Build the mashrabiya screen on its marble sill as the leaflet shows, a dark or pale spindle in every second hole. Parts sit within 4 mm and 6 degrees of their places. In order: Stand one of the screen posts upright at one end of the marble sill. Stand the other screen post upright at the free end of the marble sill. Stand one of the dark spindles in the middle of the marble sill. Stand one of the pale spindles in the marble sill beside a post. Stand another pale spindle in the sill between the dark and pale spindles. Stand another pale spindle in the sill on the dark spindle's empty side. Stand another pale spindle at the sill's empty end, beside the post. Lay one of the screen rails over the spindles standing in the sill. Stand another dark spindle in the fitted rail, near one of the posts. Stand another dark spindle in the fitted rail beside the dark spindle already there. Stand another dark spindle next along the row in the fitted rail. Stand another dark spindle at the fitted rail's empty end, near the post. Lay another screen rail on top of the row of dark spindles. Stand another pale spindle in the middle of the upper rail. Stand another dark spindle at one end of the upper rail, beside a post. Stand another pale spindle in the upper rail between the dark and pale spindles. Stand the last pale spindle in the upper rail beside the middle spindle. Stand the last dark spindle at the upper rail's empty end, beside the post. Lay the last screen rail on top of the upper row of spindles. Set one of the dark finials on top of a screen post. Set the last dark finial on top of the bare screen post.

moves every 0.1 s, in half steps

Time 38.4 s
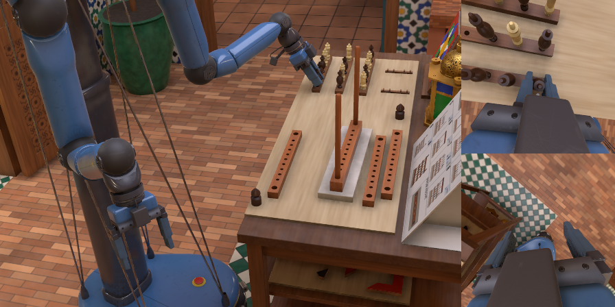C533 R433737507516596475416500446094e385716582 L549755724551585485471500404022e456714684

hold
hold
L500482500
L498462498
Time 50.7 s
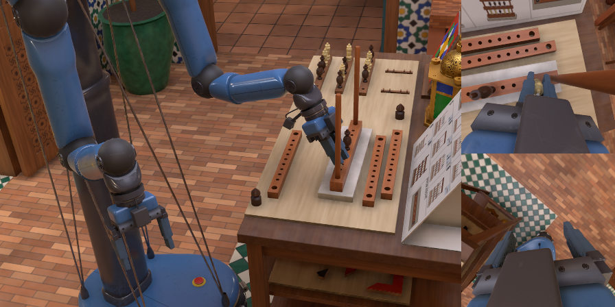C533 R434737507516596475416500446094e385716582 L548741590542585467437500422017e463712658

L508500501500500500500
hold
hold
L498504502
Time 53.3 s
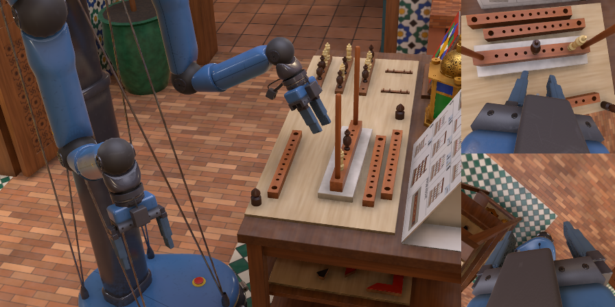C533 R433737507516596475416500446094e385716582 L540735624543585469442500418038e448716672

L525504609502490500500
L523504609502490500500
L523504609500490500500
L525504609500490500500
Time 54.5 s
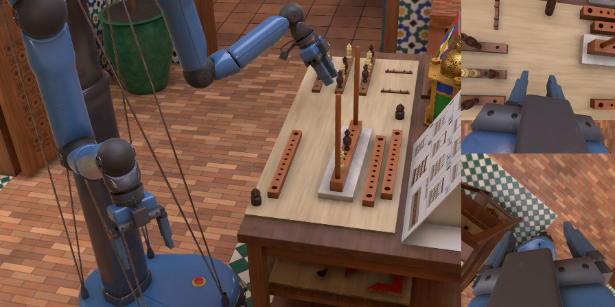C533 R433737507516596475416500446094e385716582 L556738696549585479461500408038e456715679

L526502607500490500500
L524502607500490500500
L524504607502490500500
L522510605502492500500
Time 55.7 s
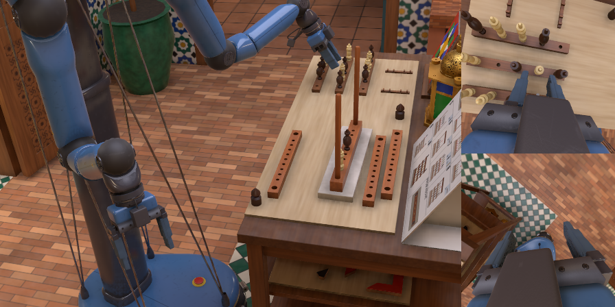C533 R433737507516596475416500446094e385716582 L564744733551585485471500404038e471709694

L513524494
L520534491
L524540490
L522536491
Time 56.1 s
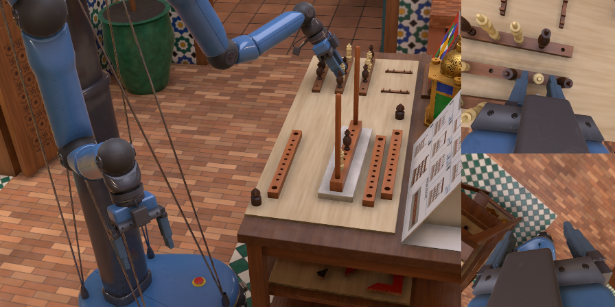C533 R434737507516596475416500446094e385716582 L568752731550585485471500404038e473709694

L515526494
L508512499
hold
hold
L498500500500500500462
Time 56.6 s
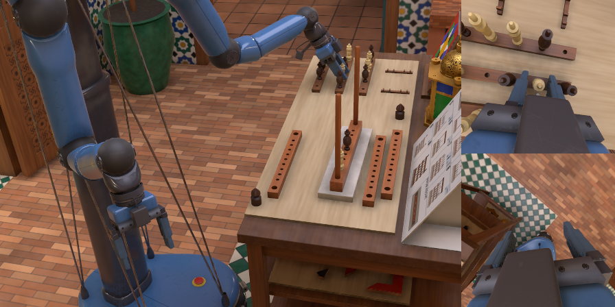C533 R433737507516596475416500446094e385716582 L570755730550585485471500404038e474708695

hold
hold
L500498500
hold
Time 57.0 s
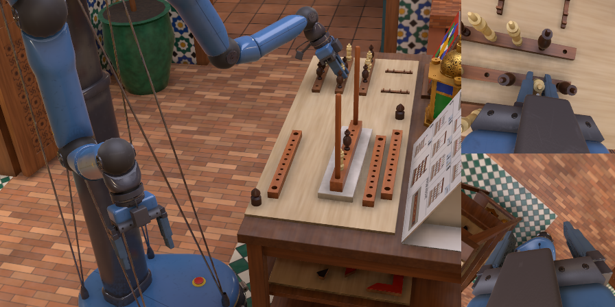C533 R434737507516596475416500446094e385716582 L570755730550585485471500404020e474708694

hold
hold
hold
L500484500
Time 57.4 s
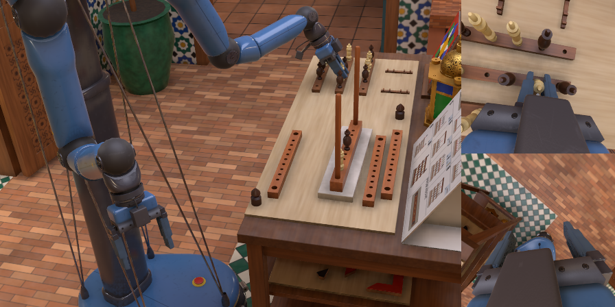C533 R433737507516596475416500446094e385716582 L570754730550585485471500404019e474708694

L500462498
L498434488
L495412471
L490414446
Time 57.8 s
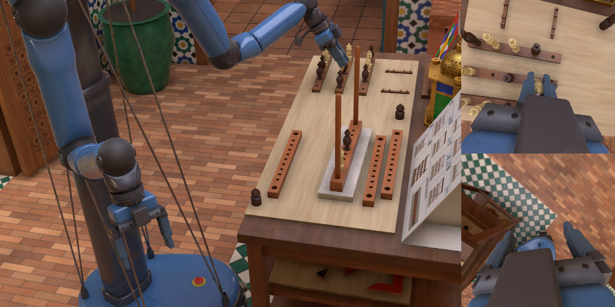C533 R434737508516596475416500446094e385716582 L569739726551585485471500404017e474708694

L486428423
L484446406
L484460396498502500500
L481476392
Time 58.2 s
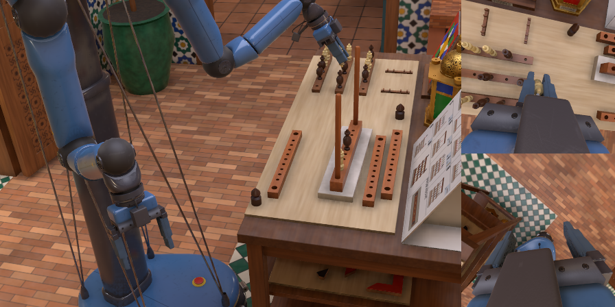C533 R433737507516596475416500446094e385716582 L566728705551585485471500404017e470711686

L481486390
L481492390
L481496390
L481500390500502500500
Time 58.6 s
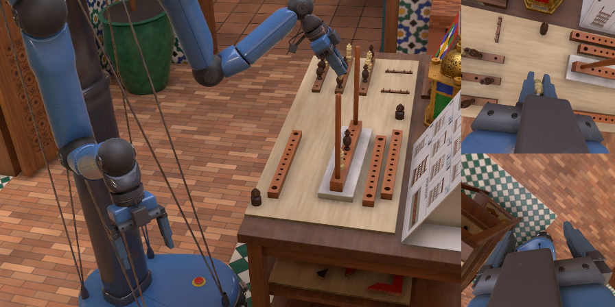C533 R433737507516596475416500446094e385716582 L561726680550585485471500404017e463714678

L481502390
L481502392
L481502392498502500500
L481502392
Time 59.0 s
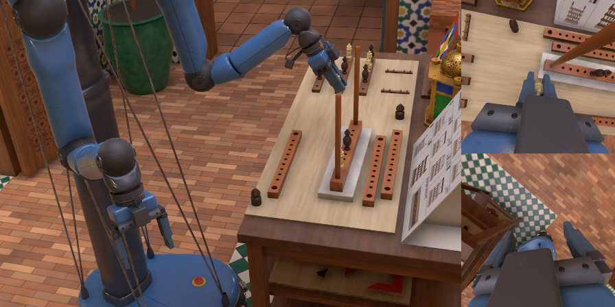C533 R433737507516596475416500446094e385716582 L557727656550585484470500405017e458715673

L481502392
L481502390
L481502390
L481502392500502500500
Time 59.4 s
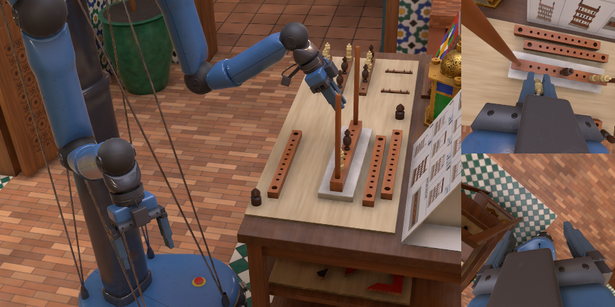C533 R433737507516596475416500446094e385716582 L553727632551585484469500405017e458714669

L481502392
L483506392498502500500
L486512397
L497536417
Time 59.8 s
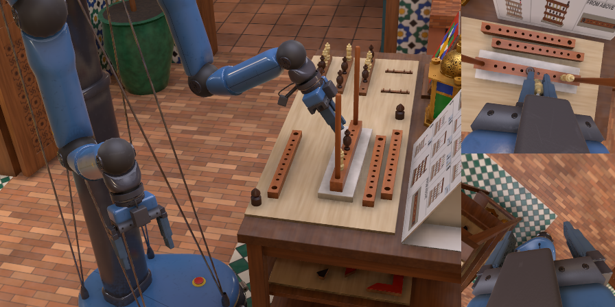C533 R433737507516596475416500446094e385716582 L550730609551585484469500405017e461713662

L512558439
L517556466
L514542488
L508522499
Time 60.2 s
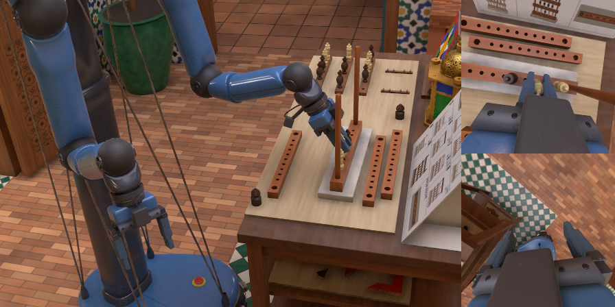C533 R434737507516596475416500446094e385716582 L553741602551585483469500405017e463713660

L502506502
hold
hold
L502504500501500504500
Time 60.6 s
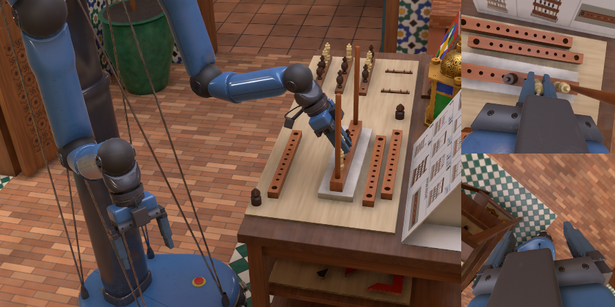C533 R433737507516596475416500446094e385716582 L553741602550585483468500405017e462713660

L502510500503500507500
L502516502503500505500
L502516502
L500510500
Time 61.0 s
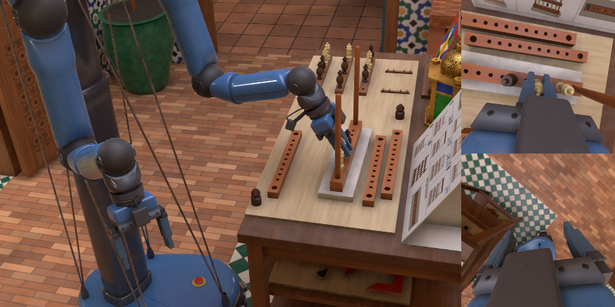C533 R433737507516596475416500446094e385716582 L553744602548586485468501405017e464712659

hold
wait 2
L500500500500500500512
hold
hold
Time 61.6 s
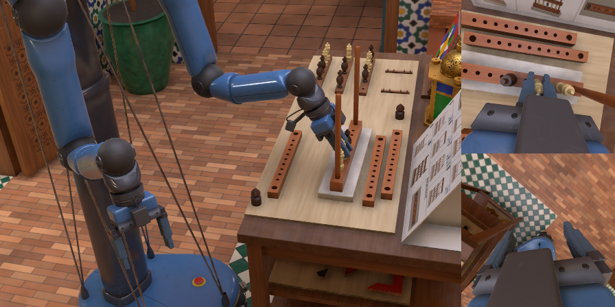C533 R433737507516596475416500446094e385716582 L553744602548586485468501405018e464712659

hold
hold
hold
L493496503
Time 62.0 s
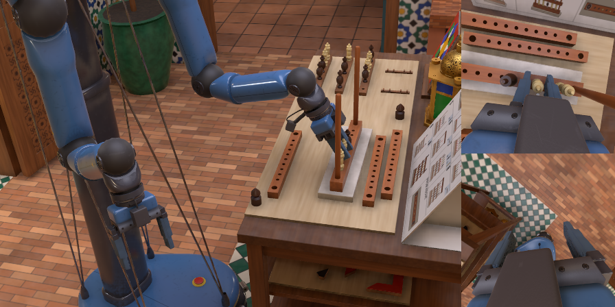C533 R434737507516596475416500446094e385716582 L553745602548586485468501405029e464712659

L481488507
L461474514
L439462525
L440460545500500500509
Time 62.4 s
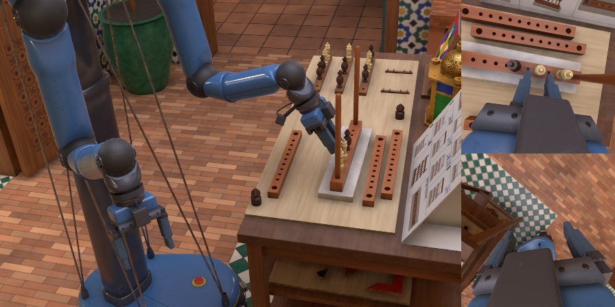C533 R434737507516596475416500446094e385716582 L545739606548586485468501405029e458714663

L463470567
L493482584
L521496595
L535502599
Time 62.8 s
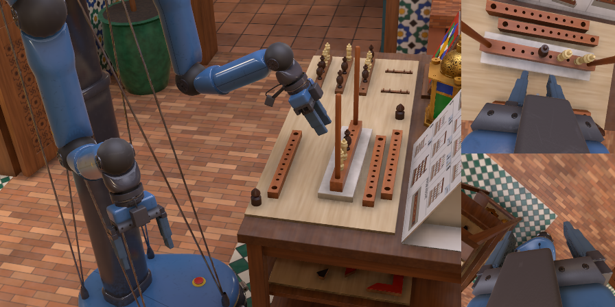C533 R433737507516596475416500446094e385716582 L542735623548586484468500405038e451715670

L539504599
L537504599500498498500
L537502601
L537502599
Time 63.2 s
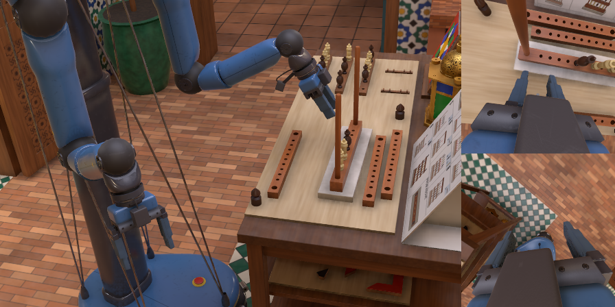C533 R434737507516596475416500446094e385716582 L550736645548586484469500405038e450715673

L539502599
L539504599
L537502599500498498500
L537504599
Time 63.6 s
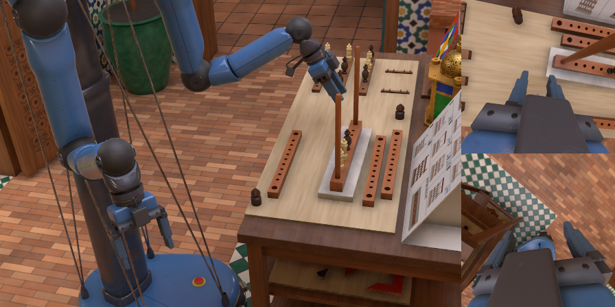C533 R434737507516596475416500446094e385716582 L559737667549586484469500405038e455715674

L537502599
L537502599
L537502599
L537502601500498500500
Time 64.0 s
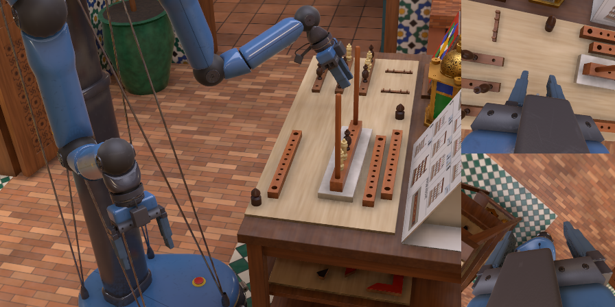C533 R433737507516596475416500446094e385716582 L567737689549586484469500405038e465713679

L537502599
L537504599500498498500
L537502599
L535502599
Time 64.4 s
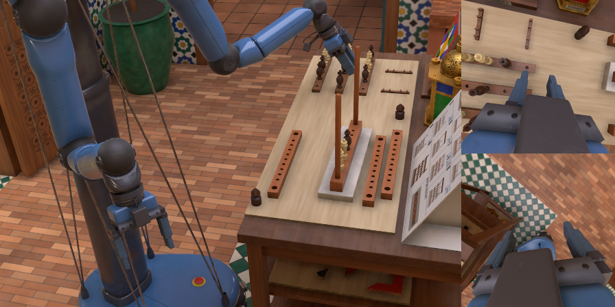C533 R434737507516596475416500446094e385716582 L575738711550585484470500405038e476709688

L537502599
L535506597
L534512594
L527520575
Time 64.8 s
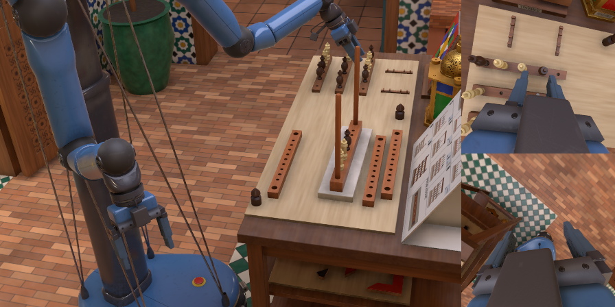C533 R434737507516596475416500446094e385716582 L583740733550585484470500405038e486701700

L517524543500498498500
L507520517
L501508504
hold
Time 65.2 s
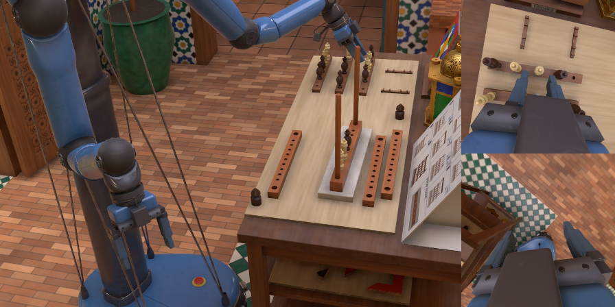C533 R434737508516596475416500446094e385716582 L586744739551585484471500404038e489698704

hold
hold
L504512499
L513524496
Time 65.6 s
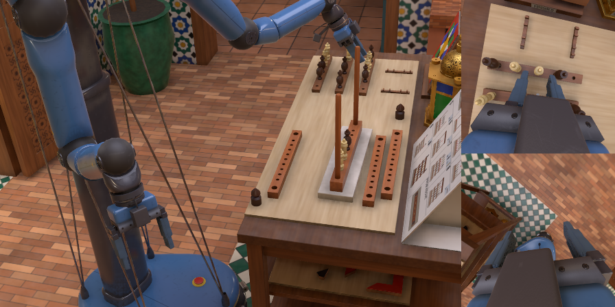C533 R433737507516596475416500446094e385716582 L586745739551585485471500404038e489698704

L519534493
L524540490
L522536491
L515526494
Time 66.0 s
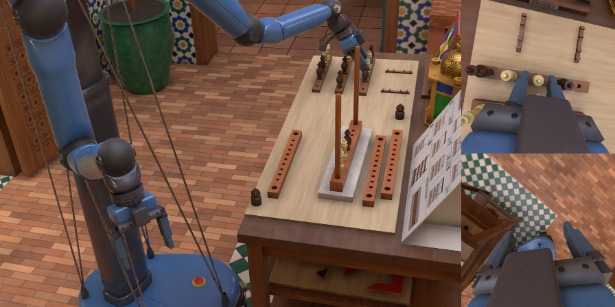C533 R434737507516596475416500446094e385716582 L591753737551585485471500404038e493695704

L506512499
L502502500
hold
L500498500500500500462
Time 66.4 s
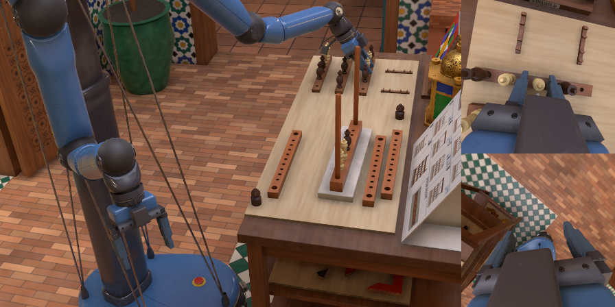C533 R433737507516596475416500446094e385716582 L592755737551585485471500404038e494694705

hold
L500500500
hold
hold
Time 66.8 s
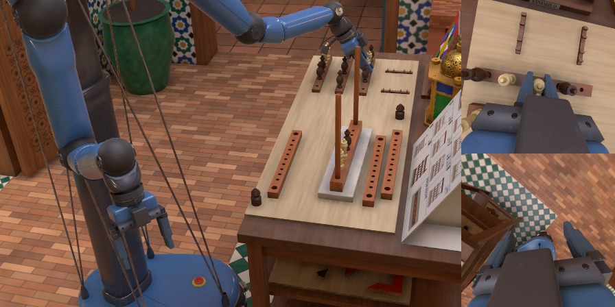C533 R434737507516596475416500446094e385716582 L592755737551585485471500404020e494694705

hold
hold
hold
L500486500
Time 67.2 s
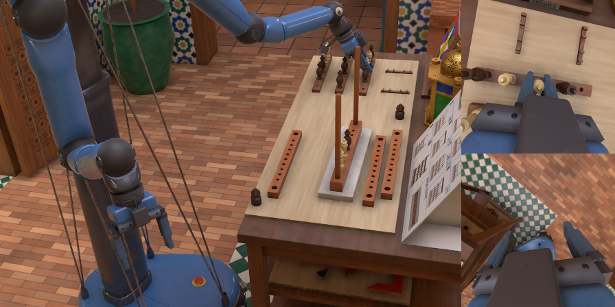C533 R433737507516596475416500446094e385716582 L592754737551585485471500404019e494694705

L498464498
L496436489
L491416478
L481416456
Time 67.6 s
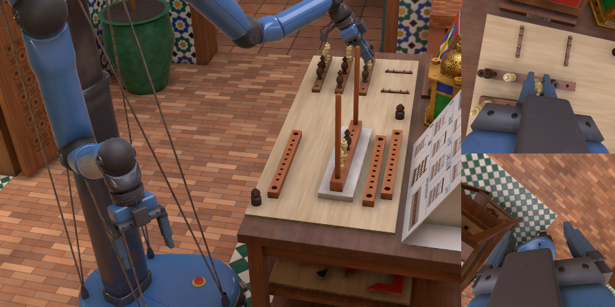C533 R434737508516596475416500446094e385716582 L590739733551585485471500404017e492697703

L470428433
L463448417
L460466407498502500500
L459482402
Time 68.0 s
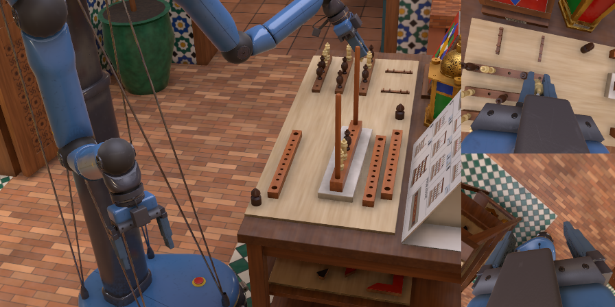C533 R433737507516596475416500446094e385716582 L582729715551585485471500404017e484704693

L457492402
L455500402
L455504402500502500500
L457508402
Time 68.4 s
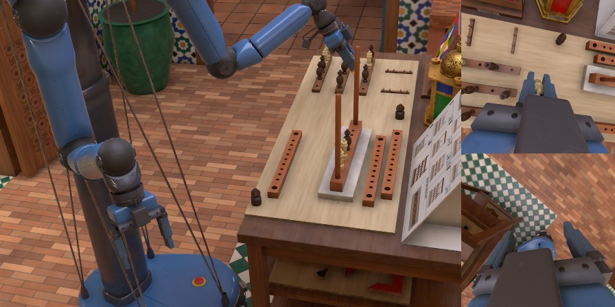C533 R433737507516596475416500446094e385716582 L572729693551585485470501405017e473710683

L457510402
L457510402498502500500
L457510402
L457510402
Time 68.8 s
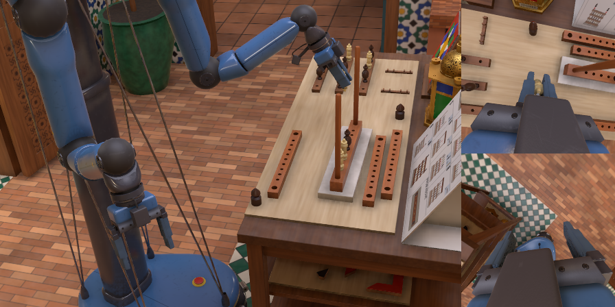C533 R434737507516596475416500446094e385716582 L562732671551584484470500405017e461714676

L456508404
L457508402498502500500
L457510402
L456510404
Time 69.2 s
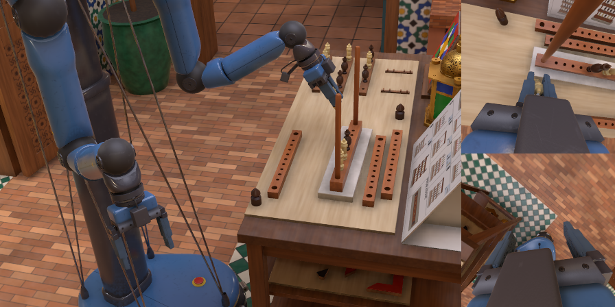C533 R433737507516596475416500446094e385716582 L553734650551584484469500405017e451715673

L458510406500502500500
L473514413
L496516422
L534522437
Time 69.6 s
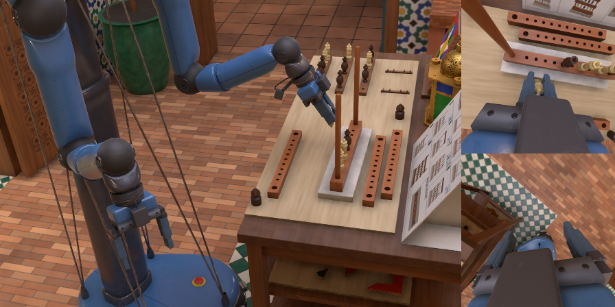C533 R433737507516596475416500446094e385716582 L549737632551584484469501405017e450715672

L563526449
L560520467
L541512482
L519504493
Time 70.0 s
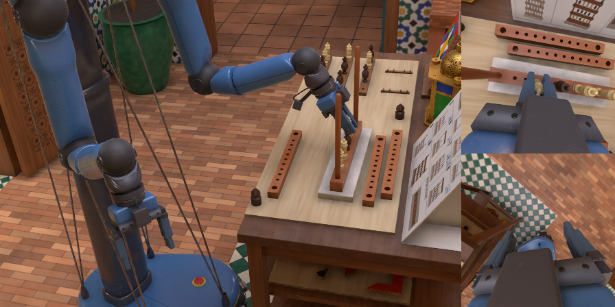C533 R434737507516596475416500446094e385716582 L561741625551584483468500405017e460714667

hold
hold
hold
L500508502498500500500
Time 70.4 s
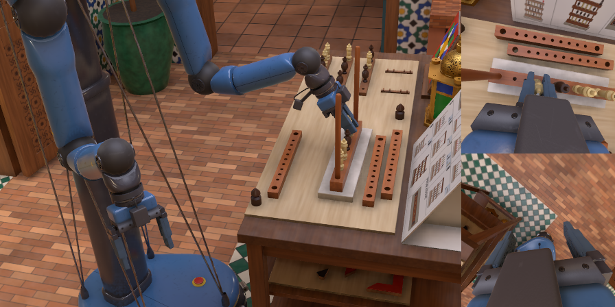C533 R433737507516596475416500446094e385716582 L561741625551584483468500405017e461714666

L499516504498500498500
L499518504498500498500
L500514502
L500510500
